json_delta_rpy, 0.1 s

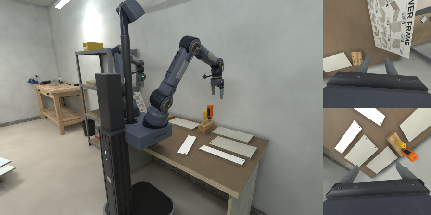R 500 -326 358, 13 -4 -99, 57 82 4, 110. L 435 468 355, 11 8 -99, 27 96 10, 45. Base. Camera -593 -870 597, 67 69 -27, 71 -70 -1

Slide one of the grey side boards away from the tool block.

{"right": {"position": {"x": -0.3, "y": -0.4, "z": 0.0}}, "left": {"position": {"x": -0.3, "y": -0.4, "z": 0.3}}, "base": {"forward": 13.2, "left": -26.3, "turn_left": -1.1}}
